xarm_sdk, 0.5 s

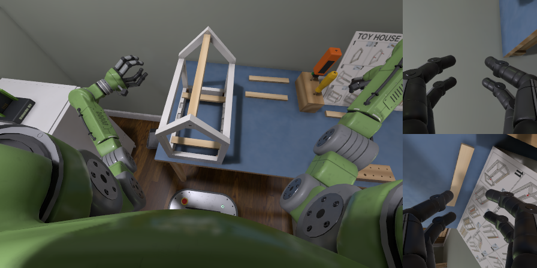R 583 -561 147, 23 -30 -92, 93 34 12, 44, tips 18 -30 147, 18 30 147, -18 30 146, -18 -30 146. L 615 339 151, 76 -64 0, 0 0 -100, 40, tips 18 28 146, 18 -28 146, -18 -28 147, -18 28 147. Base. Camera 95 8 645, 43 6 -90, 13 -99 0
right.set_servo_cartesian([582.5, -561.0, 147.2, 172.4, 21.1, 107.4])
right.set_gripper_position(300)
right.move_thumb(18.2, -30.3, 146.7)
right.move_index(18.4, 30.2, 146.5)
right.move_middle(-18.4, 30.2, 146.3)
right.move_ring(-18.4, -29.9, 146.3)
left.set_servo_cartesian([615.1, 339.4, 150.9, -90.3, -0.1, -130.1])
left.set_gripper_position(270)
left.move_thumb(18.1, 28.2, 146.4)
left.move_index(18.4, -27.9, 146.3)
left.move_middle(-18.4, -28.4, 146.8)
left.move_ring(-18.4, 27.7, 146.7)
base.move(0.0, 0.0, 0.0)

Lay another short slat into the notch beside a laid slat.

right.set_servo_cartesian([583.4, -577.9, 47.0, 180.0, 20.9, 89.6])
right.set_gripper_position(299)
right.move_index(18.4, 30.3, 146.4)
right.move_middle(-18.4, 30.3, 146.3)
right.move_ring(-18.4, -30.0, 146.2)
left.set_servo_cartesian([615.1, 339.4, 150.9, -90.2, -0.1, -130.2])
left.set_gripper_position(271)
left.move_thumb(18.1, 29.0, 146.4)
left.move_index(18.4, -28.0, 146.2)
left.move_middle(-18.4, -28.9, 146.4)
left.move_ring(-18.4, 27.6, 146.8)
base.move(0.1, 0.0, 0.0)
